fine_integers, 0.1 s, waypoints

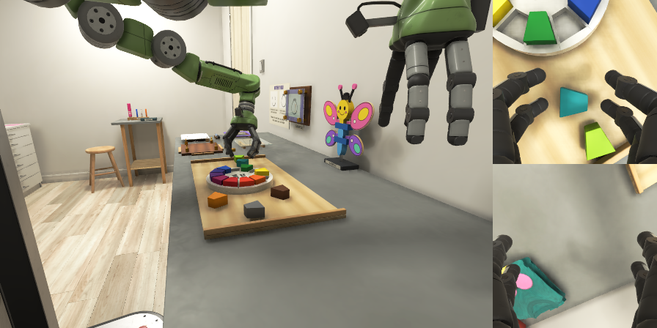R 524 -408 218, 0 0 -100, 66 75 0, 126, tips 18 -74 147, 18 74 147, -18 74 147, -18 -74 147. L 533 180 61, -30 -31 -90, -72 69 0, 61, tips 18 39 146, 18 -39 147, -18 -39 147, -18 39 147. Base. Camera 195 -614 258, 40 88 -27, 91 -42 -2
52391,-40766,21816,-11069,-29372,12,12610,1842,-7385,14667,1842,7367,14672,-1842,7367,14672,-1842,-7367,14672,53339,17991,6110,10700,-24966,2439,6129,1842,3874,14644,1842,-3855,14680,-1842,-3864,14662,-1842,3865,14654,0,0,0

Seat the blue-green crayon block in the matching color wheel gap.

52362,-40783,21783,-11068,-29371,6,12610,1842,-7381,14669,1842,7362,14675,-1842,7362,14675,-1842,-7362,14675,53278,17838,4126,10731,-24957,2542,3491,1842,2417,14650,1842,-2437,14685,-1842,-2445,14667,-1842,2449,14658,27,-30,-2
